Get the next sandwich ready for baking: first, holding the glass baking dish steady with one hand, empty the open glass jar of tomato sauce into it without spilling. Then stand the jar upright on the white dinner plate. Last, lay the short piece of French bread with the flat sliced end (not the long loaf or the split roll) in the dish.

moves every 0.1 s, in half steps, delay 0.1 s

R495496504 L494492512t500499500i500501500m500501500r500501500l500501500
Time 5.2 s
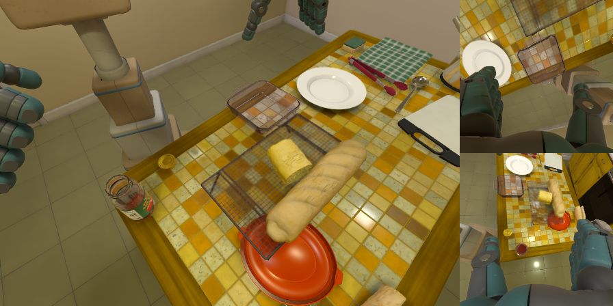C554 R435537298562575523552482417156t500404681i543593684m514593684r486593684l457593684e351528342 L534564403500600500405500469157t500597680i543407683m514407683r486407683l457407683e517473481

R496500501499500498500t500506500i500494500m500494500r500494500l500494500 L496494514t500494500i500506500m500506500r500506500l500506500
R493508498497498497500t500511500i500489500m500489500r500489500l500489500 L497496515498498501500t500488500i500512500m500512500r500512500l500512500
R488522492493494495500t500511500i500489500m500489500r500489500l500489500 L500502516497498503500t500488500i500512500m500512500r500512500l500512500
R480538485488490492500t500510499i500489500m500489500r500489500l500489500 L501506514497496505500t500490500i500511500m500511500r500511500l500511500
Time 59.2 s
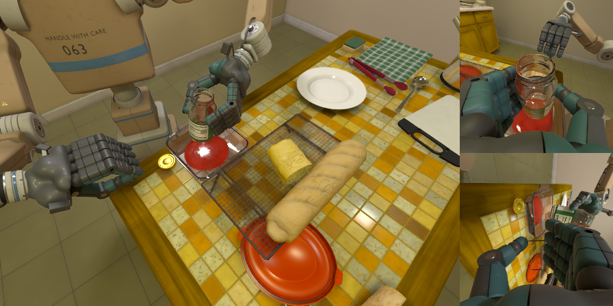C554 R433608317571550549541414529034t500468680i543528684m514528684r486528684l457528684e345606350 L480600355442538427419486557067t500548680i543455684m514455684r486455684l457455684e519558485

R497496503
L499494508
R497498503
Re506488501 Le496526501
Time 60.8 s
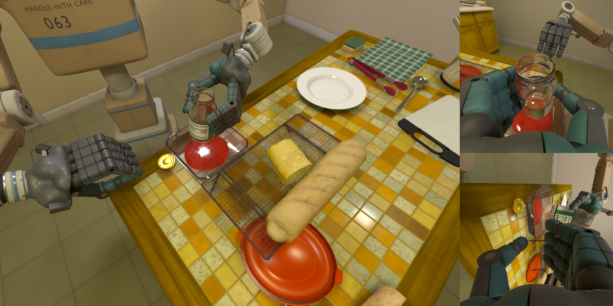C554 R433608317571550549541414529034t500468680i543528684m514528684r486528684l457528684e345590355 L480600355442537427419486557067t500548680i543455684m514455684r486455684l457455684e510572486

Re506454501 Le474508487
Re507454499 L498494504e476504489
R498496501e506458498 Le478500489
Re507462497 Le481500489
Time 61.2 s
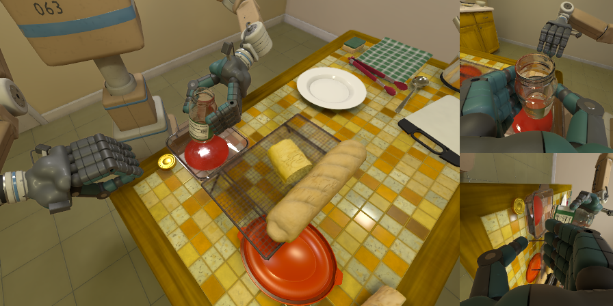C554 R433608317571550549541414529034t500468680i543528684m514528684r486528683l457528684e345582357 L480600355442537427419486557067t500548680i543455684m514455684r486455684l457455684e504573486

R497496503e506468495 L497494503e486502489
Re506472495 Le488500489
R497494503
hold
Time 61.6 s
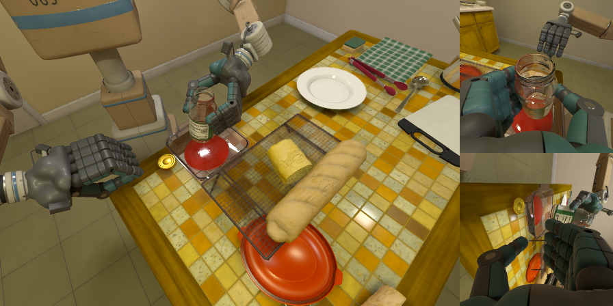C554 R433608317571550549541414529034t500468680i543528684m514528684r486528684l457528684e345577357 L480600355442537427419486557067t500548680i543455684m514455684r486455684l457455684e501572486

hold
hold
hold
hold
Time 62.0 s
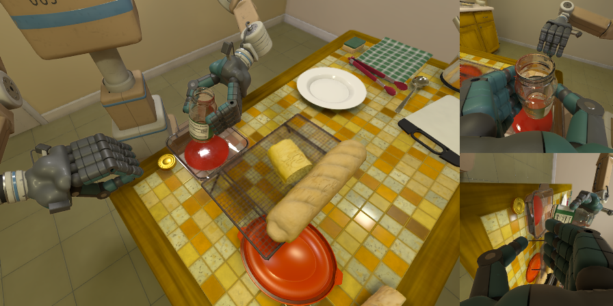C554 R433608317571550549541414529034t500468680i543528684m514528684r486528684l457528684e345577358 L480600355442537427419486557067t500548680i543455684m514455684r486455684l457455684e501572485

hold
hold
hold
hold
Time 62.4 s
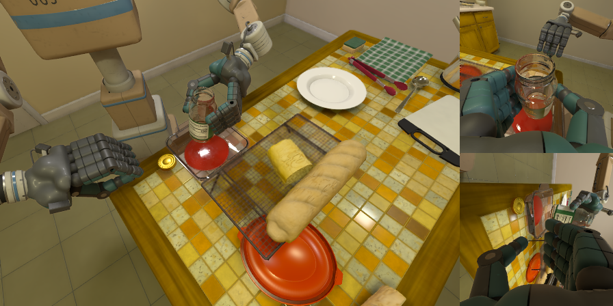C554 R433608317571550549541414529034t500468680i543528684m514528684r486528684l457528684e345577358 L480600355442537427419486557067t500548680i543455684m514455684r486455684l457455684e501572485

hold
hold
hold
hold
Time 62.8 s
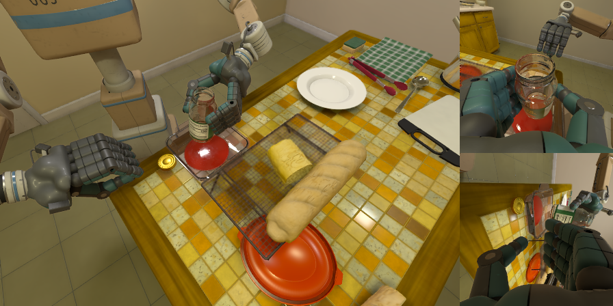C554 R433608317571550549541414529034t500468680i543528684m514528684r486528684l457528684e345577358 L480600355442537427419486557067t500548680i543455684m514455684r486455684l457455684e501572485

hold
hold
hold
hold
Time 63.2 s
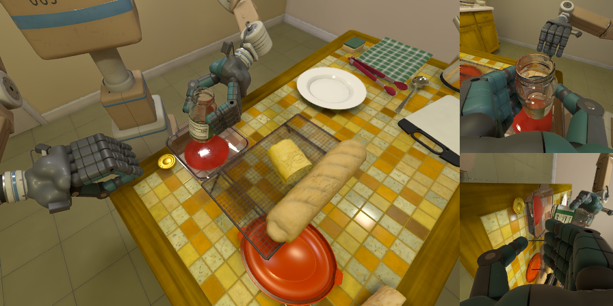C554 R433608317571550549541414529034t500468680i543528684m514528684r486528684l457528684e345577358 L480600355442537427419486557067t500548680i543455684m514455684r486455684l457455684e501572485

hold
hold
hold
hold
